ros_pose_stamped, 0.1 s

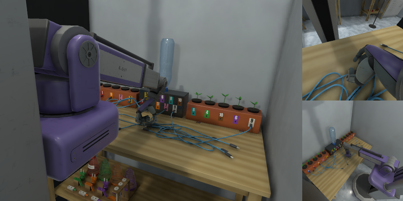R 523 -41 39, -25 -39 -89, -62 77 -17, 8, tips 17 29 104, 18 67 105, 6 36 87, -9 31 78, -19 32 70. Base. Camera -305 -374 444, 89 35 -30, 38 -92 5
pose: {position: {x: 0.5226, y: -0.0411, z: 0.0388}, orientation: {x: 0.304, y: -0.922, z: 0.153, w: 0.184}}
gripper: {position: 0.0080}
thumb: {thumb_x: 0.0175, thumb_y: 0.0286, thumb_z: 0.1040}
index: {index_x: 0.0176, index_y: 0.0671, index_z: 0.1051}
middle: {middle_x: 0.0065, middle_y: 0.0362, middle_z: 0.0866}
ring: {ring_x: -0.0087, ring_y: 0.0314, ring_z: 0.0783}
little: {little_x: -0.0185, little_y: 0.0324, little_z: 0.0703}
base: {forward: 0.0000, left: 0.0000, turn_left: 0.000}

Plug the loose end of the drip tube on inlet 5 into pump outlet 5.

pose: {position: {x: 0.5228, y: -0.0418, z: 0.0386}, orientation: {x: 0.303, y: -0.922, z: 0.153, w: 0.183}}
index: {index_x: 0.0173, index_y: 0.0676, index_z: 0.1053}
middle: {middle_x: 0.0062, middle_y: 0.0357, middle_z: 0.0866}
ring: {ring_x: -0.0090, ring_y: 0.0316, ring_z: 0.0772}
little: {little_x: -0.0184, little_y: 0.0326, little_z: 0.0708}
base: {forward: 0.0011, left: 0.0220, turn_left: 0.000}
